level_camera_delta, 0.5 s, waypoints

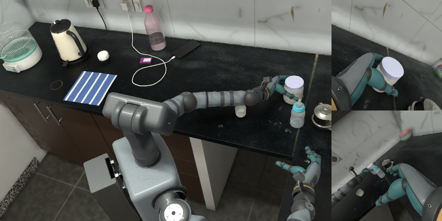R 229 1046 656, -34 34 88, 93 1 36, 96, tips 15 -10 124, 21 103 125, 4 104 125, -12 104 122, -28 103 103. L 327 1135 1048, 89 43 -10, -13 2 -99, 96, tips 15 11 123, 21 -104 125, 4 -104 125, -12 -104 121, -28 -102 103. Camera 2060, -15 74 66, 98 19 0

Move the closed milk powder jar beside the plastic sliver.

R500500500t500501500i500500500m500500500r500499500l500500500 L446470506t500501500i500500500m500500500r500500500l500499500
